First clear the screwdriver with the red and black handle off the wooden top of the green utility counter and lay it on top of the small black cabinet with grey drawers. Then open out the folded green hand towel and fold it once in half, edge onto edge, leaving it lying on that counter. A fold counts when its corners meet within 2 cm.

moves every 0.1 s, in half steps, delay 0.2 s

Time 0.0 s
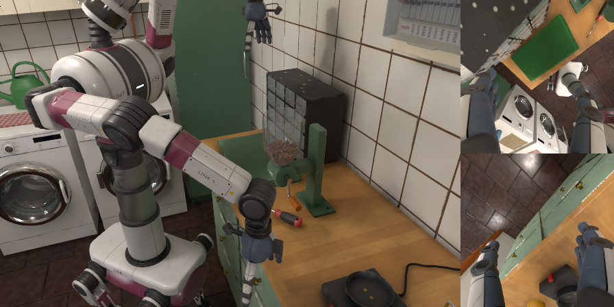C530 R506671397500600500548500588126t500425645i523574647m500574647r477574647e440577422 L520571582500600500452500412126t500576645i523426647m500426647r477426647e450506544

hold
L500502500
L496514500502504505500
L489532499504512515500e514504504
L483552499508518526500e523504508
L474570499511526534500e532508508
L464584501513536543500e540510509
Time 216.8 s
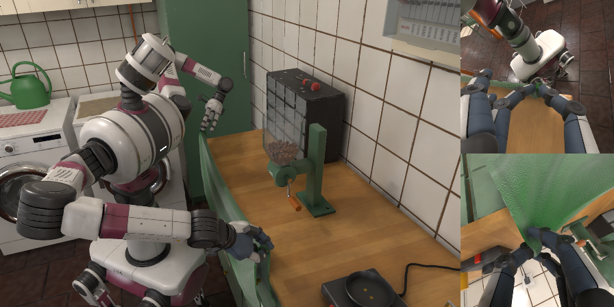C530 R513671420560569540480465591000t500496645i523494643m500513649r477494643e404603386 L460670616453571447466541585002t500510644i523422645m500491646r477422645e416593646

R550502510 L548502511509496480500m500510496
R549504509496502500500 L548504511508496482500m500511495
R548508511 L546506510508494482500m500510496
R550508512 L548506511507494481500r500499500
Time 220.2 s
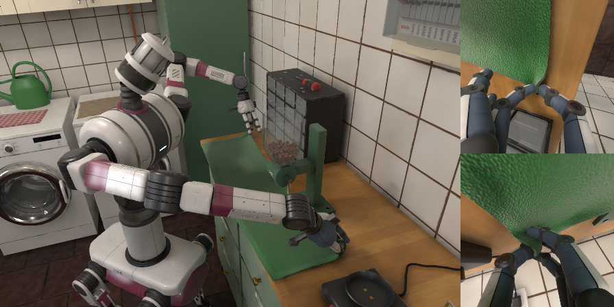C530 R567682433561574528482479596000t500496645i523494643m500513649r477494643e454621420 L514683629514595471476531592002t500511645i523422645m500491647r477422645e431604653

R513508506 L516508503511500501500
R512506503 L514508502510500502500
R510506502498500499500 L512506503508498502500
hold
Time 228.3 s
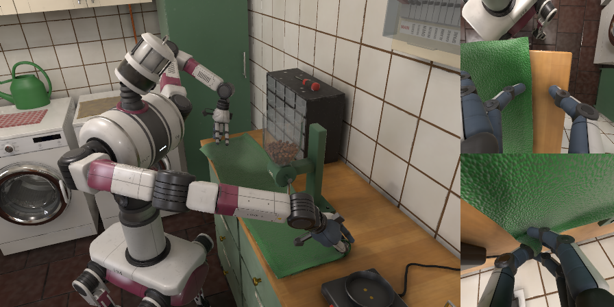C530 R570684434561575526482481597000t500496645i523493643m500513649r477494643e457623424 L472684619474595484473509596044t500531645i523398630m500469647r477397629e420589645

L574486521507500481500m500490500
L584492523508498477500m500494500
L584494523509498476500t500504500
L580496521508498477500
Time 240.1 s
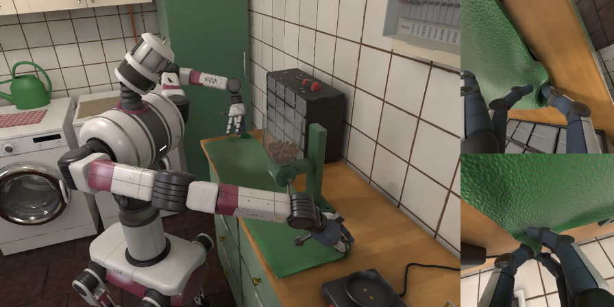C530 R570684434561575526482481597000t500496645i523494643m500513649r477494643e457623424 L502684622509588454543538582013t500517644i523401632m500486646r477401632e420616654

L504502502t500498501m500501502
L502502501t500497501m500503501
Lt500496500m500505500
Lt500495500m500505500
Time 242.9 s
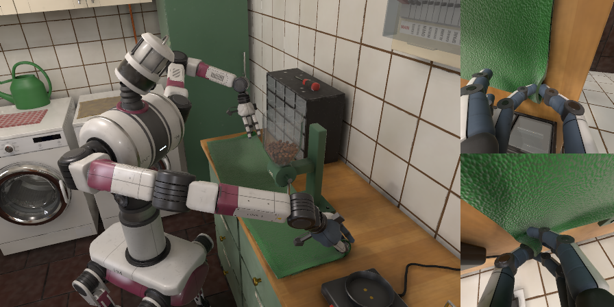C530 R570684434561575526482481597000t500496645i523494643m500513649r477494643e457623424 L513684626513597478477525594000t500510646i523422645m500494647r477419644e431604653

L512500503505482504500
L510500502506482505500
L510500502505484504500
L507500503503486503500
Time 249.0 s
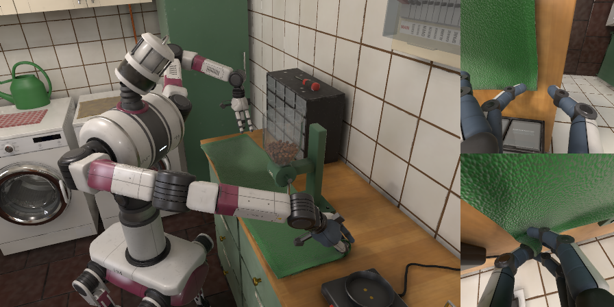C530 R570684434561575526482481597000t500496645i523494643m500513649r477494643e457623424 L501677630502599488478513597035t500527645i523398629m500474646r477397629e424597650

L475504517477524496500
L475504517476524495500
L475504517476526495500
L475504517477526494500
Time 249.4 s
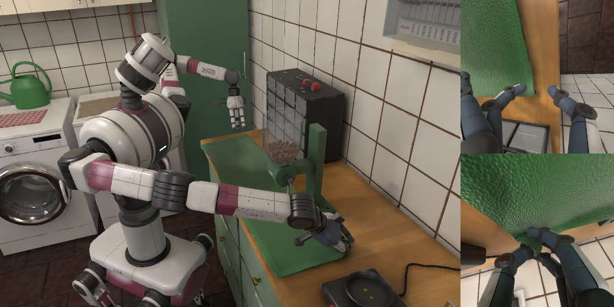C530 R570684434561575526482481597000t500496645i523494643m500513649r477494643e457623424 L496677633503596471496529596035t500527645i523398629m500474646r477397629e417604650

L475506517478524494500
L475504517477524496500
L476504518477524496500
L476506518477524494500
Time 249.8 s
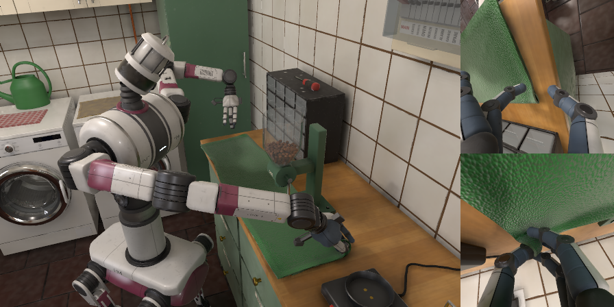C530 R570684434561575526482481597000t500496645i523494643m500513649r477494643e457623424 L491678636500589455515545588035t500527645i523398629m500474646r477397629e413611651

L475506517477526494500
L475504515477526496500
L477504516477526496500
L477504516477524496500
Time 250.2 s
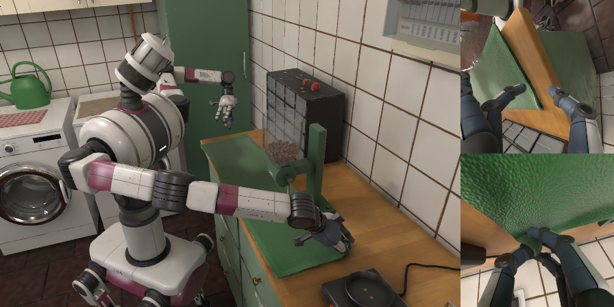C530 R570684434561575526482481597000t500496645i523494643m500513649r477494643e457623424 L485679639494580440532558575035t500527645i523398629m500474646r477397629e414618653

L477506516478524494500
L478506514478524494500e522508506
L478504514480522495500e528494506
L484502510484518497500e522494506
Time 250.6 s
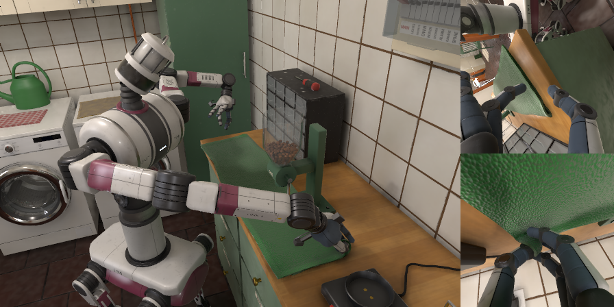C530 R570684434561575526482481597000t500496645i523493643m500513649r477494643e457623424 L480680643485569430547568557035t500527645i523398629m500474646r477397629e418622654

L490502508489512499500
L494502504496506500500
hold
hold
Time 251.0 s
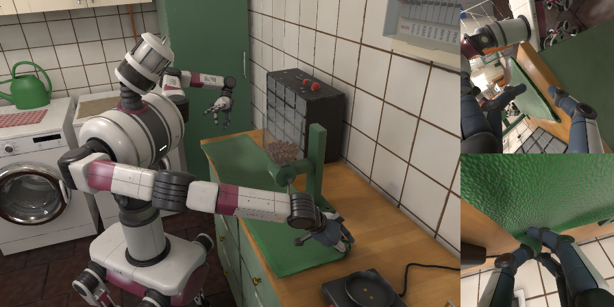C530 R570684434561575526482481597000t500496645i523493643m500513649r477494643e457624424 L477680645478562424554572544035t500527645i523398629m500474646r477397629e421622655

L502500501500500500500
hold
hold
R500500504504500502500t500508495i500505502m500488496r500504502
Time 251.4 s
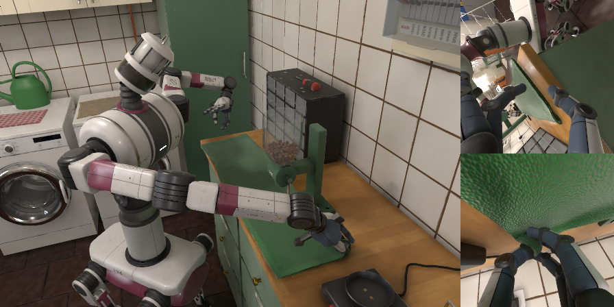C530 R570684434561575526482481597000t500496645i523493642m500513649r477494643e457624424 L476680645478562425554572543035t500527645i523398629m500474646r477397629e421622655

R498498508505500502500t500502498i500509504m500491497r500508503
R498494510507500503500t500488500i500518504m500501498r500518503
R498492508508500502500t500496500i500513504m500494498r500510502
R498494508508500502500t500488500i500520502m500502498r500514501
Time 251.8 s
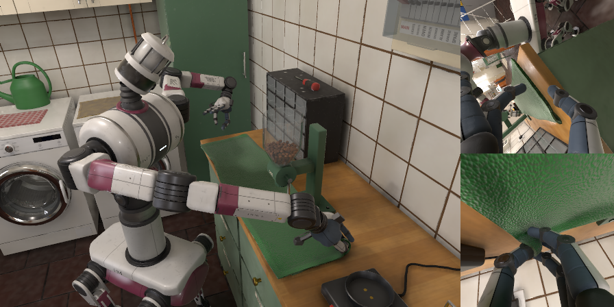C530 R570683435560575528482478596001t500494645i523497644m500513649r477499645e457624424 L477680645478562425554572543035t500527645i523398629m500474646r477397629e421622655

R498496508505500502500t500495500i500512502m500499499r500505501
R498496508505500502500t500491500i500518500m500508499r500510500
R498496508507498503500i500508500m500506500
R495500502509498504500i500502500
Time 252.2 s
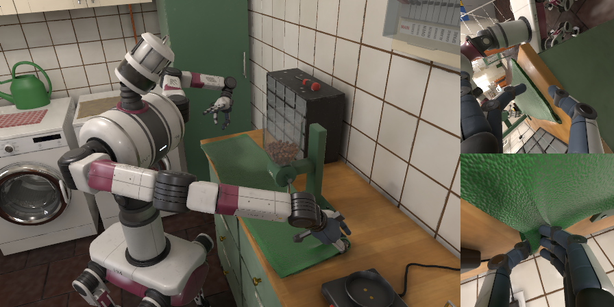C530 R569682437559574531483474595009t500486645i523514647m500512647r477512647e457624424 L477680645478562425554572543035t500527645i523398629m500474646r477397629e421622655

R488502497508496506500
R484502493509496509500i500497500
R482502492511496509500
R480504491513496510500
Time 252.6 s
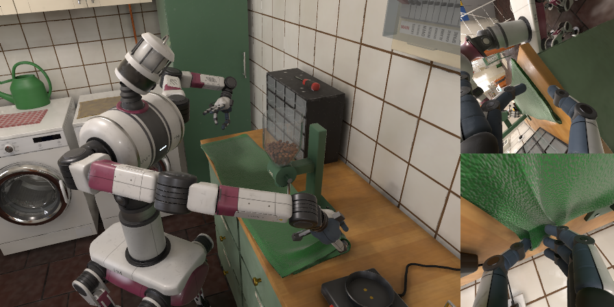C530 R567682437556574537482467593020t500480645i523520647m500518647r477518646e457626425 L477680645478562425554572543035t500527645i523398629m500474646r477397629e421622655

R478502490514494508500
R474502490512494508500
R470504489510496507500
R470502489508496506500
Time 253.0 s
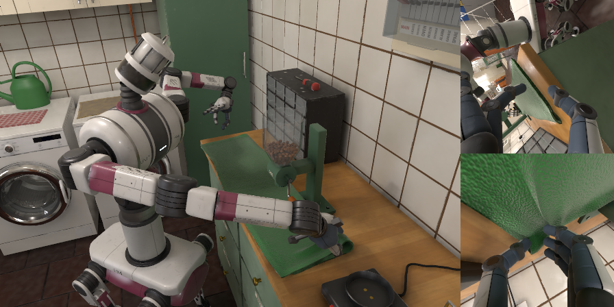C530 R563682436549574546481458589020t500480645i523519647m500518647r477519646e456628424 L477680645478562425554572543035t500527645i523398629m500474646r477397629e421622655

R473502492506496505500
R484502497505498504500
hold
R500500500
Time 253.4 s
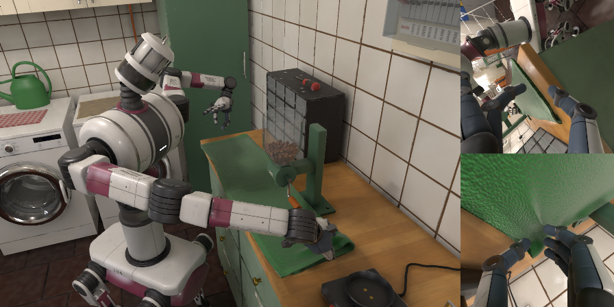C530 R557683434545573551481452586020t500480645i523519647m500518647r477519646e453627418 L476680645478562425554572543035t500527645i523398629m500474646r477397629e421622655

hold
R498498499
R489486495
R477472487
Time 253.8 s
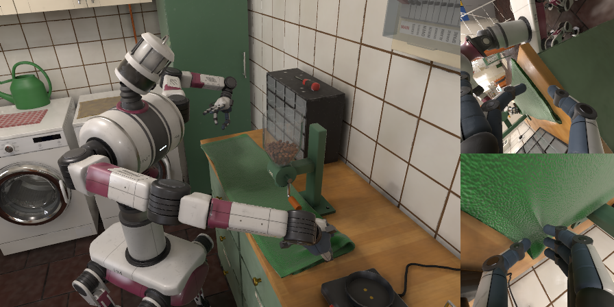C530 R557683434545573552481451585020t500480645i523519647m500518647r477519646e453627418 L477680645478562425554572543035t500527645i523398629m500474646r477397629e421622655

R458468476499498497500
R439474470501496494500
R421482462502496492500
R412488457502494492500
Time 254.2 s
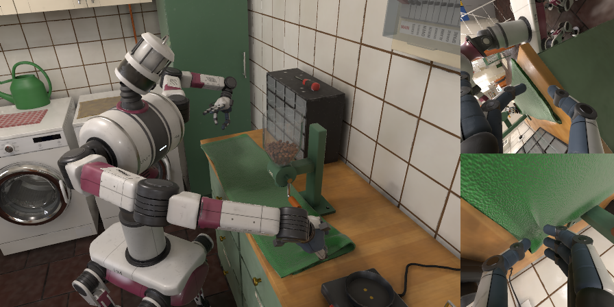C530 R548677430546572552479452585020t500480645i523519647m500518647r477519646e444620407 L477680645478562424554572543035t500527645i523398629m500474646r477397629e421622655

R409492454501492489500
R412494451501492487500
R426500440501490483500
R446504427502486481500
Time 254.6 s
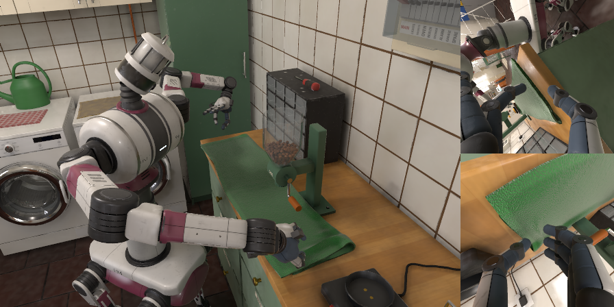C530 R532675422549569554473454584020t500480645i523519647m500518647r477519646e429616394 L477680645478562424554572543035t500527645i523398629m500474646r477397629e421622655

R469512420501486478500
R489516418502486477500
R497518420501486474500
R502516424502486477500
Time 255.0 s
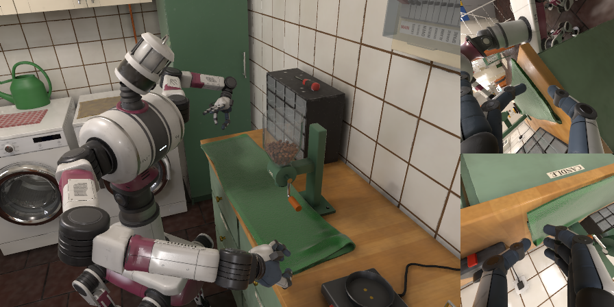C530 R522676404554559559457459580020t500480645i523519647m500518647r477519646e414625386 L476680645478562425554572543035t500527645i523398629m500474646r477397629e421622655

R501512439500490480500
R502510457500492487500
R501506478500496491500
hold
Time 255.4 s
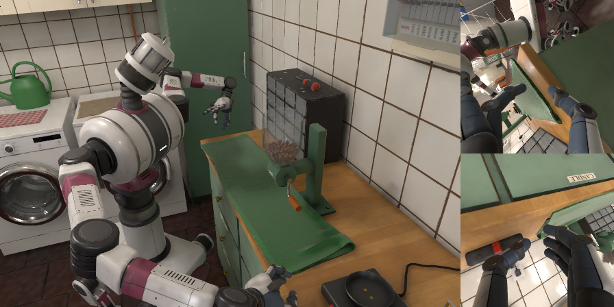C530 R522679391557551564445466576020t500480645i523519647m500518647r477519646e419633388 L477680645478562425554572543035t500527645i523398629m500474646r477397629e421622655

hold
R500498500
Rt500498500i500501500m500502500r500501500 L501500498
L502500495505496502500
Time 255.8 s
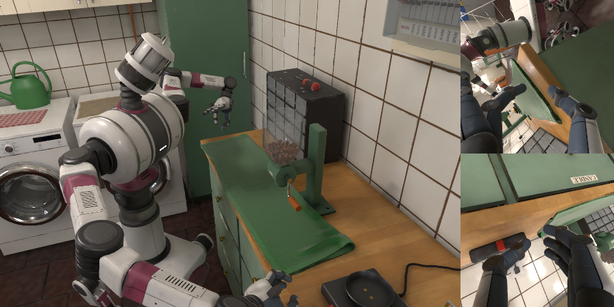C530 R522679390558550565444467576020t500480645i523519647m500518647r477519646e419634388 L476680645478562425554572543035t500527645i523398629m500474646r477397629e421622655

L506498492512490503500
Rr500501500 L508498486517484506500
L511498481521480507500
L514496478523476508500
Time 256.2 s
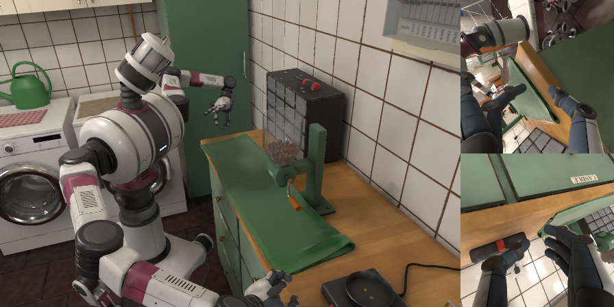C530 R522679390558550565444467576023t500478645i523520647m500520647r477519646e419634388 L477680644480566427551570550035t500527645i523398629m500474646r477397629e420620655

L514496478523476506500
L514498478525476507500
R501500503499500502500 L514498478524476509500
R500496515496502505500 L514496478524474509500
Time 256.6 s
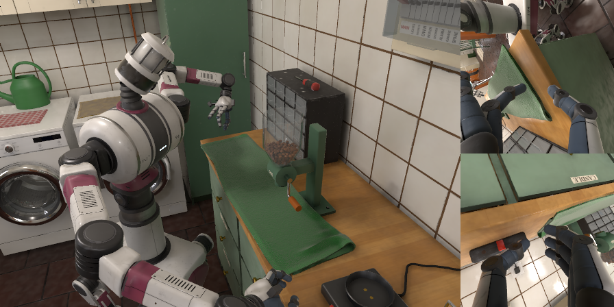C530 R522679390558550565444467576024t500478645i523520647m500520647r477520646e419634388 L481680639488578438535561571035t500527645i523398629m500474646r477397629e415612652

R499490530491506509500 L514496478525474507500
R495484548484510515500e466456482 L514496478525476507500
R495480564480512519500 L515498476524476509500
R498478572477514520500 L515498476524476509500
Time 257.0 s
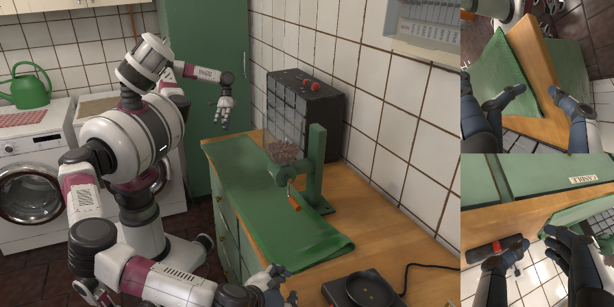C530 R522677396557558559449468580024t500478645i523520647m500520647r477520646e415628386 L484679634493588453517548586035t500527645i523398629m500474646r477397629e413604650

R504478572475514521500 L514498478523476506500
R522486567476514524500 L514498478523476506500
R543494559476514524500 L517498477525476507500
R568504549477514522500 L517498477524476509500
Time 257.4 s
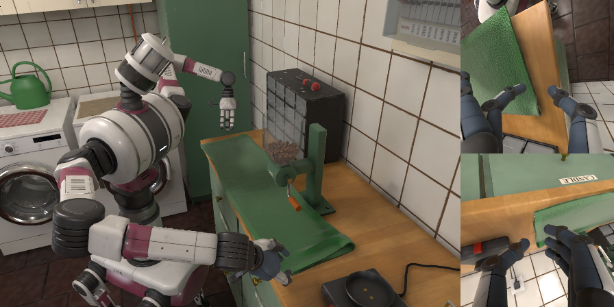C530 R523674410552575542463476590024t500478645i523520647m500520647r477520646e416612388 L487679630495595468498532595035t500527645i523398629m500474646r477397629e416595647

R583508540477514522500 L517498477524476509500
R585512535478512519500 L516502479521478507500
R579516529482510516500 L513506482517482506500
R557524520487508509500 L511518485512488503500
